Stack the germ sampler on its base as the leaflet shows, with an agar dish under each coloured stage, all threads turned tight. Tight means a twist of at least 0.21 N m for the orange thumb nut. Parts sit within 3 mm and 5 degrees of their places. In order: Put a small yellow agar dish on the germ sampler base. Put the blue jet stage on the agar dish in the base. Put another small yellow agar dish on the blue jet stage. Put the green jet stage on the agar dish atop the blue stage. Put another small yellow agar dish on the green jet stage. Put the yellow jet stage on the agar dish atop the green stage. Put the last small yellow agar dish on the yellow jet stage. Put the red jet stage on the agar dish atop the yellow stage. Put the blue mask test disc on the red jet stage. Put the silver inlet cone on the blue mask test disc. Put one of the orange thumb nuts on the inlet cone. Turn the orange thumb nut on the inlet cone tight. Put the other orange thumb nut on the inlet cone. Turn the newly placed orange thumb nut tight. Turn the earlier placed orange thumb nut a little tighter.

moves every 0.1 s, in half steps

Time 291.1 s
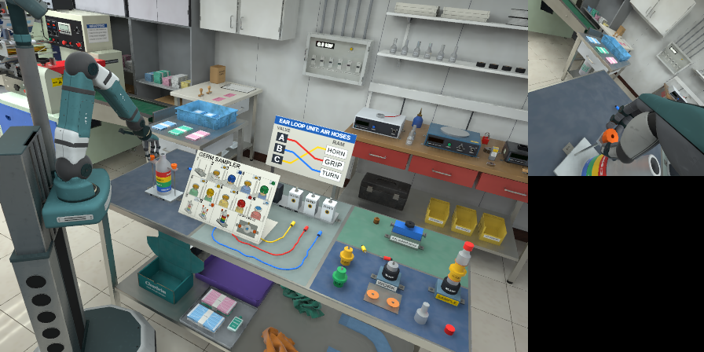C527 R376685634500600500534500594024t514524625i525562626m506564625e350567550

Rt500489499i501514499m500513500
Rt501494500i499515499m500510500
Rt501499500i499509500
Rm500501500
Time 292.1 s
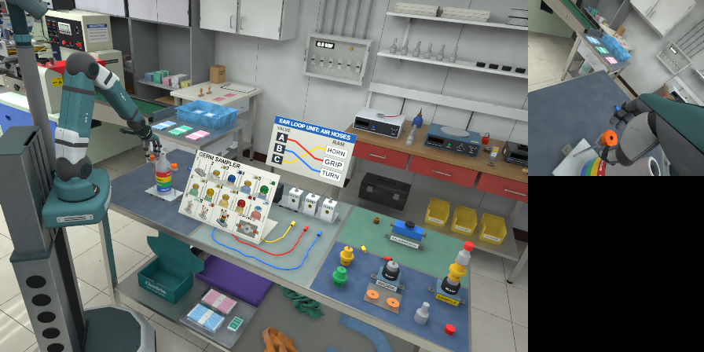C527 R377685636500600500534500594041t515519625i524575625m506575625e350567550

R503504520
R495502515500498500500
R493500514t501506499
R494500517500498500500t502508499
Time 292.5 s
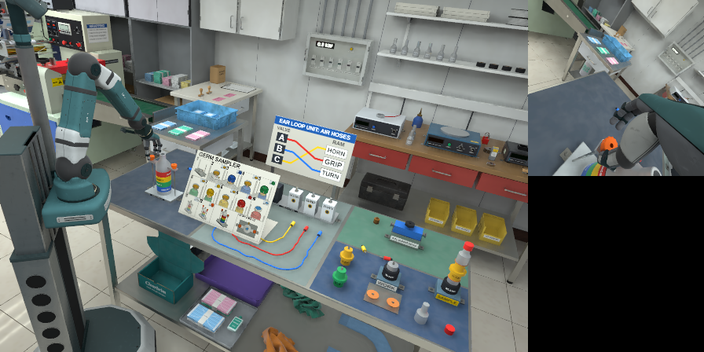C527 R376685638500600499533501594048t513512625i524575625m506575625e351568553

R495502518501498498500t503510499
R500502518503498499500t502513499
R506500519t501515499
R511500519t499516499
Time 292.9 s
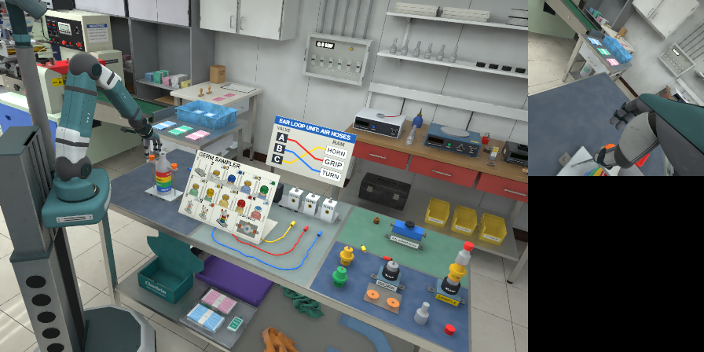C527 R376685641500600500532500595048t521512625i524575625m506575625e351569555

R514500516500502500500t496518498
R517500511t492517498
R518502505500502500500t490512498
R517502497501502498500t488505499
